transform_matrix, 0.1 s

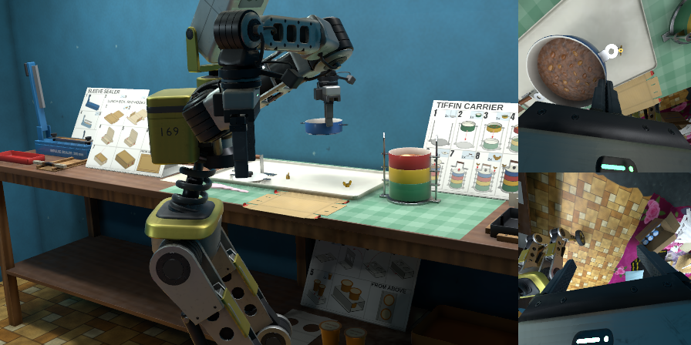R 160 -553 1116, 0 0 -100, 0 -100 0, 110. L 314 534 994, -1 -1 -100, 27 -96 1, 2. Base. Camera 279 -1590 1349, -9 97 -23, 100 8 -5
right matrix: 1.000 0.000 0.000 0.160 0.000 -1.000 -0.001 -0.553 0.000 0.001 -1.000 1.116; gripper: 0.110
left matrix: 0.962 0.273 -0.005 0.314 0.273 -0.962 -0.012 0.534 -0.008 0.010 -1.000 0.994; gripper: 0.002
base: 0.000 0.000 0.000

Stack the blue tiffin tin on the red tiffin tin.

right matrix: 1.000 0.000 0.000 0.160 0.000 -1.000 0.000 -0.554 0.000 0.000 -1.000 1.116
left matrix: 0.959 0.282 -0.005 0.353 0.282 -0.959 -0.012 0.498 -0.008 0.010 -1.000 1.010; gripper: 0.000
